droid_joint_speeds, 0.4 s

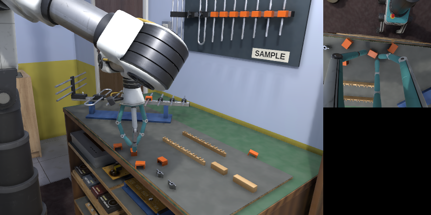R joints 50 58 -87 136 53 -85 16, 354 -187 42, 0 0 -100, 43 90 -1, 30, tips 0 -43 200, 10 6 200, -9 6 199. Torso joints 485. Base. Camera -85 -903 453, 59 75 -32, 79 -61 2

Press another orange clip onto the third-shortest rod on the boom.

[-0.04, -0.01, -0.02, -0.04, -0.05, 0.04, -0.01, 0.83, 0.000, 0.000, 0.000, 0.000, 0.000, 0.000, 0.000, 0.000, 0.000, 0.000, 0.000, 0.000, 0.000]
